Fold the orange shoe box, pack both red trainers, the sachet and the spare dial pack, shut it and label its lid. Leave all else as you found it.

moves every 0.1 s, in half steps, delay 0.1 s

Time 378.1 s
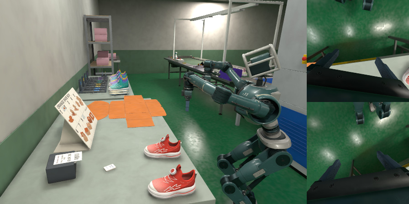C517 R609600650500600500479500402110e664557701 L560611576500600500479500402110e591569509

hold
R500498500 L500498500
R500490500e500490500 L500490500e500490500
R500480500e500478500 L500480500e500478500
R500470500e500470500 L500470500e500470500
R500462500e500464500 L500462500e500464500
R500454500e500458500 L500454500e502458501
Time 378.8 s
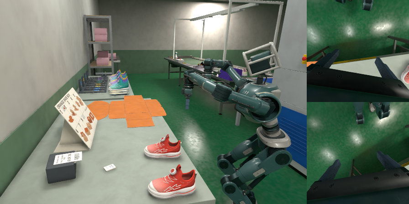C517 R609596650501600500479500402110e664553701 L560607576500600500479500402110e591565509

R500450500e500456497 L500448500e502454501
R500456500e500460500 L500456500e502458501
R500460500e500462500 L500462500e500462500
R500460500e500460500 L500462500e500462500
R500464500e500460500 L500462500e500462500
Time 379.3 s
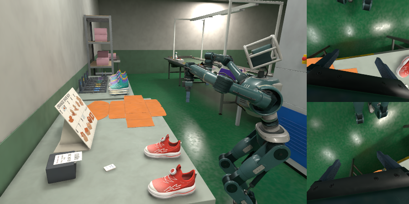C517 R609583650500600500479500402110e664542701 L560594576500600500479500402110e591553509

R500462500e500460500 L500460500e500460500
R500462500e500462500 L500462500e500462500
R500462500e500462500 L500464500e500462500
R500462500e500462500 L500462500e500462500
R500460500e500462500 L500460500e500462500
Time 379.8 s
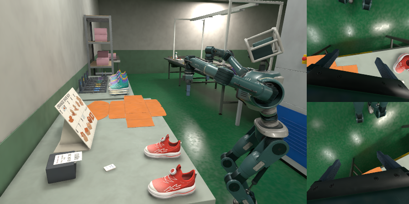C517 R609573650501600500479500402110e664531700 L560584576500600500479500402110e591543509

R500462500e500462500 L500462500e500462500
R500464500e500462500 L500464500e500462500
R500466500e499462502 L500464500e500464500
R500462500e499462502 L500462500e500462500
R500460500e500460500 L500462500e500460500
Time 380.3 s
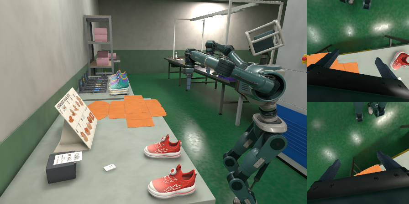C517 R609562650501600500479500402110e664520701 L560573576500600500479500402110e591532509

R500458500e500460500 L500458500e500460500
R500460500e500460500 L500458500e500460500
R500460500e500460500 L500460500e500460500
R500462500e500460500 L500462500e500460500
R500460500e500460500 L500460500e500460500
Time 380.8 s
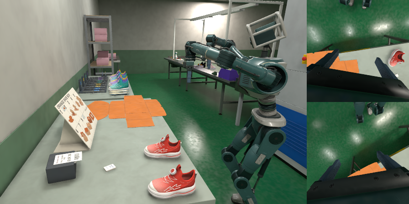C517 R609551650501600500479500402110e664509701 L560562576500600500479500402110e591521509

R500462500e500460500 L500462500e500460500
R500468500e502462501 L500468500e498462499
R500476500e500468503 L500476500e498468499
R500486500e500482503 L500488500e498482499
hold
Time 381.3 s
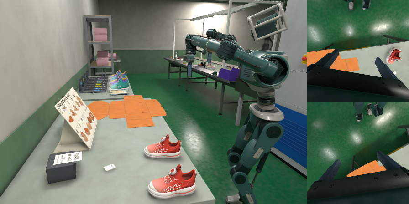C517 R610542650500600500479500402110e664499701 L560553576500600500479500402110e591511509

hold
hold
B501499501
B503496502
B506493503
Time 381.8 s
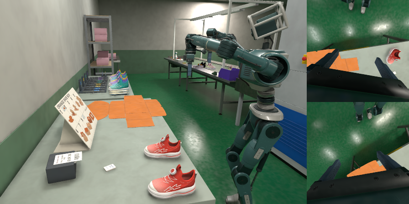C517 R609541650500600500479500402110e664498701 L560552576500600500480500402110e591510509

B510490504
B513487506
B515485507
B517482509
B520479510
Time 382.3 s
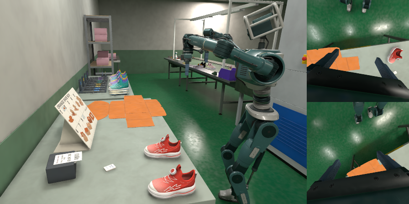C517 R604541656500600500481500402110e657498708 L555552580500600500481500402110e588510514

B522477511
B524475512
B527472513
B529470514
B530469515
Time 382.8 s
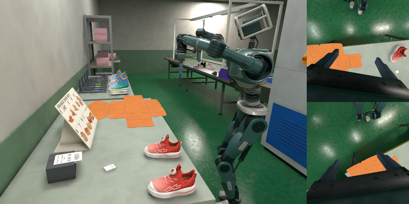C517 R591541667500600500485500401110e641498722 L546552590500600500486500401110e581510525

B532467516
B533465517
B534464517
B535464517
B536463518
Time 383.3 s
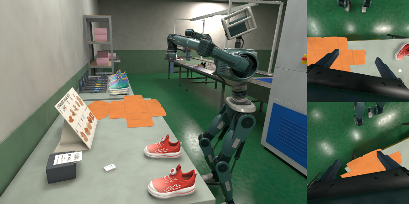C517 R571541683501600500491500400110e619498740 L531552603500600500492500400110e571510540

B537462518
B538461518
B538461519
B537462519
B537462518
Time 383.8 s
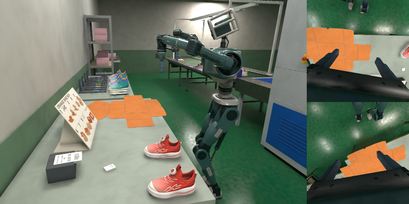C517 R548541699501600500498500400110e591498759 L514552617500600500499500400110e558510557

B536463518
B535464517
B535464517
B533466516
B531467516
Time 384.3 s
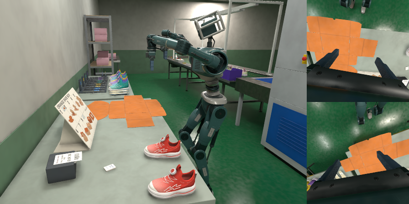C517 R524541713501600500505500400110e564498776 L496552628500600500506500400110e544510572

B530469515
B528471514
B526473513
B524475512
B522477510
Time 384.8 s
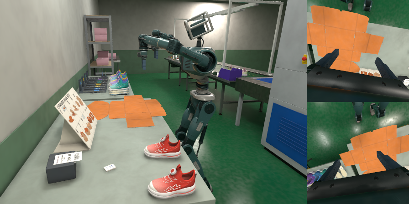C517 R504541723501600500511500401110e540498789 L481552637500600500511500401110e532510583

B519480509
B517483508
B514485507
B511488506
B508491505
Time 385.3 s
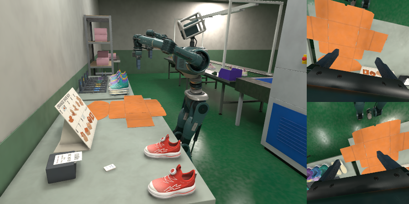C517 R492541729501600500514500401110e525498796 L471552642500600500515500401110e524510590

B506494503
hold
hold
hold
hold
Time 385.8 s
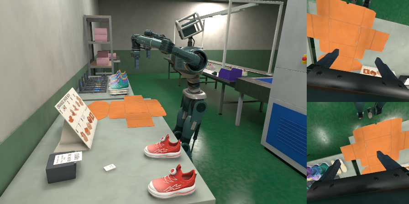C517 R488541731501600500515500401110e521498798 L468552644500600500516500401110e522510592

hold
hold
hold
L496502499500500503500
L487504500499500507500
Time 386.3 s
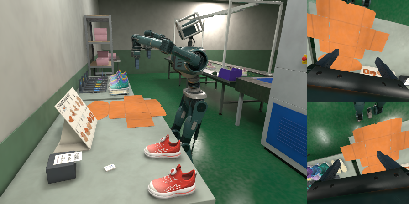C517 R488541731500600500515500401110e521498798 L468552644500600500516500401110e522510592

L479508498497498510500
L471510497497498513500
L464510496497500519500
L456512497496500523500
L449512496495500527500
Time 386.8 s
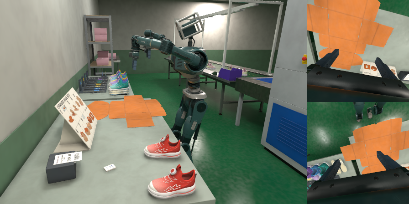C517 R488541731501600500515500401110e521498798 L462554643489599498516500401110e521511592

L441508495494502532500
L436504495494504535500e494518498
L432502497493506539500
L429498500492508540500
L428490504492512543500
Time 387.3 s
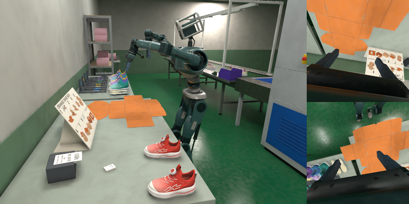C517 R488541731500600500515500401110e521498798 L445557642460591494514499401110e520515592

L428484510491516548500
L429476516490520549500
L434470525490524549500
L442466537489528551500
L453464549486532551500
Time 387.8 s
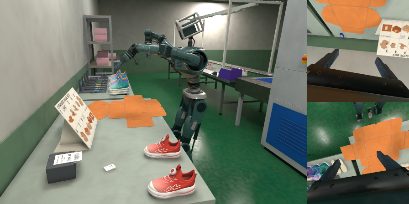C517 R488541731500600500515500401110e521498798 L426551645424565497499494400110e519518592

L464460558484538550500
L477462567483544548500
L487458568479546550500
L496458560476548550500
L504462551469552549500e506522484
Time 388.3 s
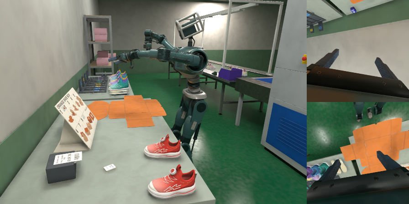C517 R488541731500600500515500401110e521498798 L417541661406526522471471409110e517524592

L515474544463552547500e510514482
L529494540457552542500e510516482
L540518536451552537500e510520482
L545540530447550534500e511516483
L550564519444548529500e510516485
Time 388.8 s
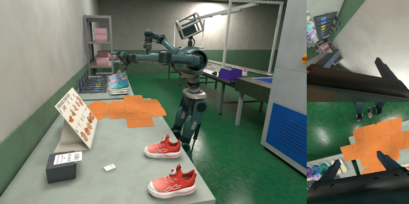C517 R488541731501600500515500401110e521498798 L422537674421505561455427448110e519529587

L554588507435548524500e513516482
L553598490436546519500e513518482
L549612473436542511500e509518487
L546616455434538507500e512512486
L542618438434534504500e512514486
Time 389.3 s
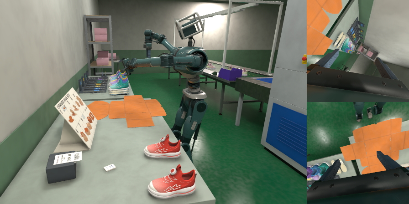C517 R488541731500600500515500401110e521498798 L436560673450533580464408516110e522533583

L536612423435528500500e510510488
L535606412437524497500e510508488
L533598402440522494500e509510489
L528584396441518492500e509508489
L526572396445514490500e508506491
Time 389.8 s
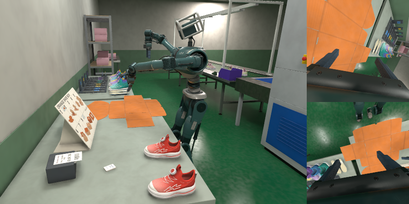C517 R488541731500600500515500401110e521498798 L446591652469576557476436573110e525537579

Re500500500 L524560397450512491500e506508492
L522546403454510490500e507508495
L521536410458506491500e508506494
L519526419462504492500e508504494
L517518430470504493500e504502495
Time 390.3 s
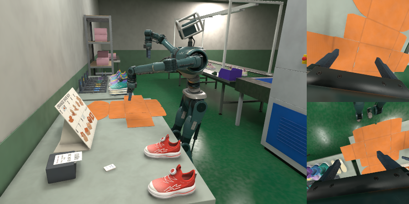C517 R488541731500600500515500401110e521498798 L453606624481596518482478596110e528539577

L514514441474502494500e501502498
L510510454478502495500e501502498
L507504467485500496500e500502500
L504504480491500498500
L501500490496500499500
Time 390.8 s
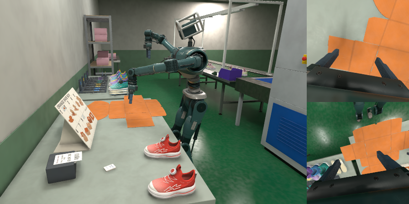C517 R488541731501600500515500401110e521498798 L456610609487599496484502599110e529540576

hold
hold
R497504500500504500460 L494506500500500500460
R477524499499530502460 L462536492497500503460
R454546498497556503460 L432570481495500503460
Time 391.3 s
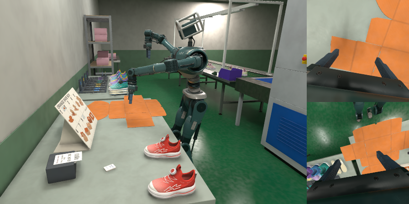C517 R488541731500600500514500401104e521498798 L456610608487599494484504599109e528540576

R442556498497566503460 L417584477495500503460
R443554499497568503460e485502487 L419580478496502505460
R446552499498568506460e486500486 L451550487497502503460
R446554499498568506460e482504484 L484516494497500503460
R446556499496568505460e476508482 L497500497497500503460
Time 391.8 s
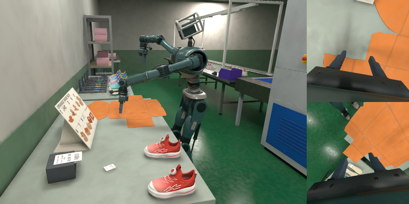C517 R474555731497600499455498410059e516500795 L438629603485598491484507599064e517552593

R444556497496568505460e474508481 L498500499499500502460
R443556499498570506460e469522481 L499502502500500500460
R445556500498570506500e467526480 L500500500500500500463
R445556500496570505500
R443554499496568505500e468524476 L500500500
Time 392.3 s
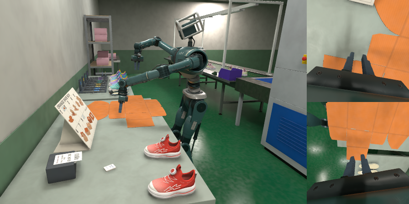C517 R459571730493600501410494457014e508504789 L438629603484598490484507598019e517552593

R444556497493568505500e468534478
R444556497492570506500e470534477
R445556500492570506500
R443556499492570506500
R444556497492568506500e471542473
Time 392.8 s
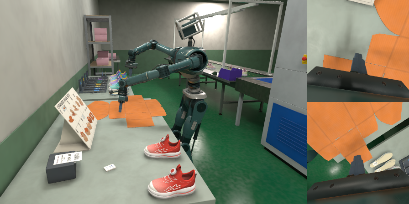C517 R443587730489599501403489522000e500512782 L438629603484598490484507598000e517552593

R443556499492568506500 L500500500
R445558500492568506500
R444562497492568506500
R446578496490568505500
R446596496489566507500
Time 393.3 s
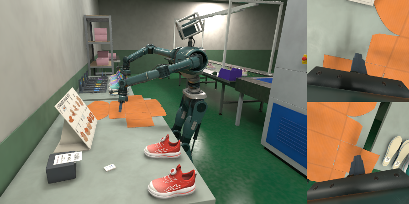C517 R428603730485599503437488577000e492523772 L438629603484598490484507598000e517552593

R451608495491562508500
R458610493492554506500
R475572495495532503500
R491528498
hold
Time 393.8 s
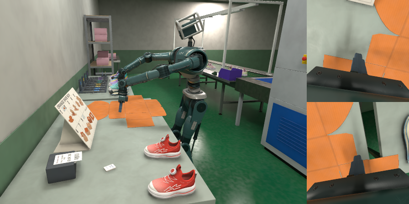C517 R417629729483598504483493598000e487542758 L438629603484598490484507598000e517552593

hold
hold
R499528504 L495526522
R498558512 L492552543
R500572513500502500500 L489564553501500498500
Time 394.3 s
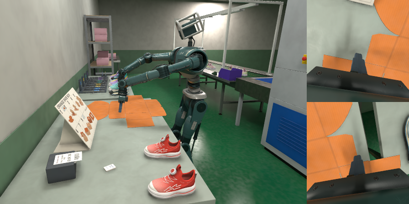C517 R416631729482598504483493598000e487544757 L437631604484598490484507598000e516553595

R498566512 L490560546
R500552506 L494550529
R501536498 L498536509
R502518488 L500518500
R503508481
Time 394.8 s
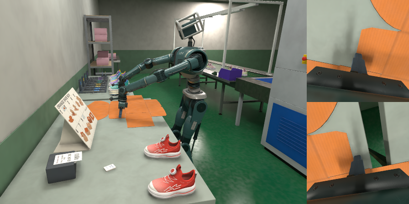C517 R416646731482598504484493598000e489557752 L435645614485598491484507598000e512562608

R502504479
R504502480
R502498488
R502492488
R501482490
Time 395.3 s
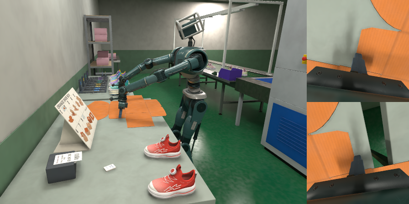C517 R417646730481598505484492598000e489556751 L435645614484598490484507598000e512562608

R502472488
R503460481
R504452474496498499500
R507450461486498498500
R509454450475500495500
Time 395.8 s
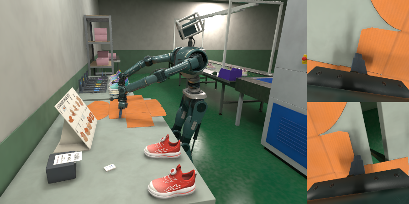C517 R417638728481598504484492598000e487549755 L435645614484598490484507598000e512562608

R510462435467500493500
R514474422464498493500
R514496412464498493500
R514514409465500494500
R515542405470500495500
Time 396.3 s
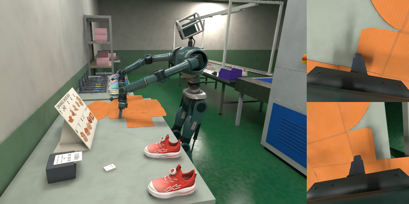C517 R420629711486596477484521597000e488547758 L435645613484598490484507598000e513562608

R514560409477500496500
R510560432484500497500
R505548457
R501528480497500500500
R500502494500500500500
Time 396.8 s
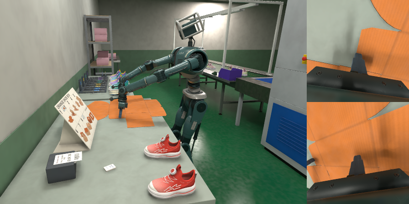C517 R423642691489591460485538591000e490561745 L435645613484598490484507598000e512562608

R496456517510500503500
R493416536520500504500e479412550
R491400545526502504500
R493404539527502505500
R501432508528500510500
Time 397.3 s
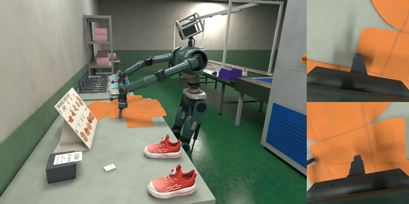C517 R422628697486595471484527595000e487547752 L435645613484598490484507598000e512562608

R505462475530500517500
R510492448530502523500
R509516440526502525500e501490428 L502506504
R506556453519500518500e505536439 L502490504
R502590476509500511500e503574456 L503476500
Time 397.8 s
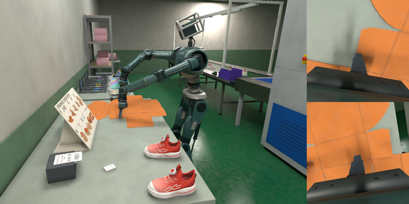C517 R424620689469595496483498599000e486534741 L435645613484598490484507598000e513562608

R502608491e509586465 L502482479
R501606498502500501500e516586466 L505502463
R499578502 L505520473
R500546500 L502526494
R499520502 L500518513
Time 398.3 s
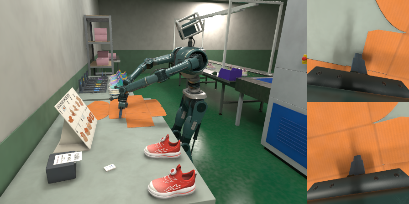C517 R424644686465594501483492598000e489554731 L436644608484598491484507598000e514561604

L497506519
L496504520
L497502516
L497500513
hold
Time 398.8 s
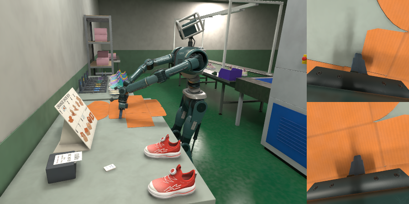C517 R424646686464593501484492598000e490556730 L436645610484598490483508598000e513562606

hold
hold
hold
L498498509
L498492509
L498482509
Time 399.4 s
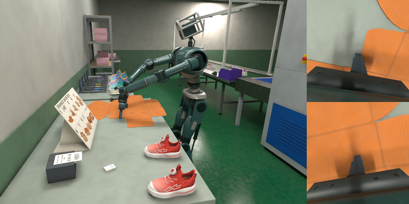C517 R424646686464593501484492598000e490556731 L436645610484598490483508598000e513562606

L498474509
L497462516
L495452525504500501500
L493452536514500502500
L491454548523500504500
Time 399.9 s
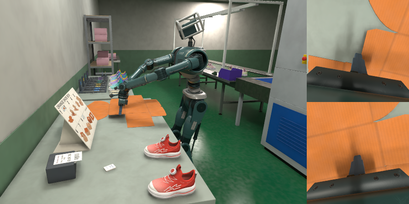C517 R424646686464593501484492598000e490556731 L436636612484598490483507598000e513557601

R504510498498500499500 L489462562532500506500
L486474578539500507500
L484500594537502505500
R501510498 L482518598533502504500
L484542596530500505500
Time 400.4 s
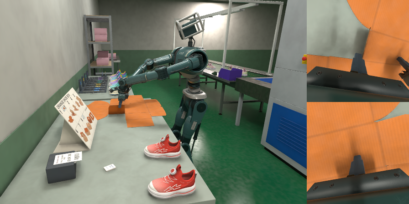C517 R424646686464593501484493598000e490556731 L433628629479596517484479596000e514556599

L485564589525500505500
L487564568516500503500
L492548543507500501500
L495528522
L497504503
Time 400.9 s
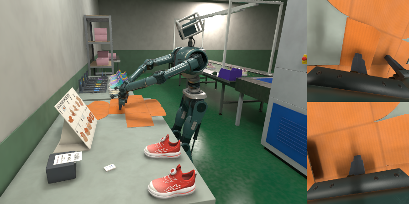C517 R424646686464593501484493598000e490556731 L430641649477591535485461591000e512566615

L501464477496500499500
L505428454488500498500
L509414442486498498500
L518418442485500496500
L542440438484502491500
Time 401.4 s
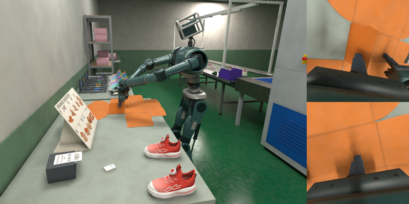C517 R424646686464593501484493598000e490556731 L431629642477593529484467593000e513559604

R501506498 L567466436482502490500
R501490498 L583488439483500489500
R507472501500500497500 L591498446485500487500
R540464515501500493500 L597506457485502490500e547476438
R576470531502500486500 L602512469485502493500
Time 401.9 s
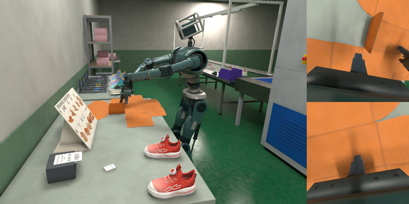C517 R424643686465594501484493598000e489553732 L449620626486598514483484597000e522549584

R591476541503502481500 L604520483485500496500
R593478545503502481500e493466570 L603526493488500498500
R588482551503502484500e501472577 L599528500490500499500
R581486559502500488500 L600530503490500499500
R572494569502500491500 L600532506490500499500
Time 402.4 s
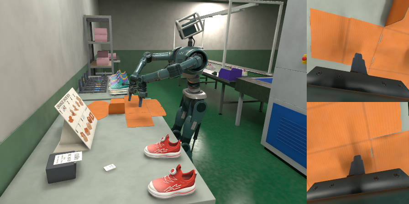C517 R447636697478598503484493598000e486540751 L477625621488599502483496598000e535547571

R566500577e517496588 L600530506490500499500
R562500581e523502593 L600530506490500499500
R562502581500500497500e532508592 L591526504492500501500
R559502579e537512589 L556516503494500500500
R559504579503500497500e543512586 L518506500
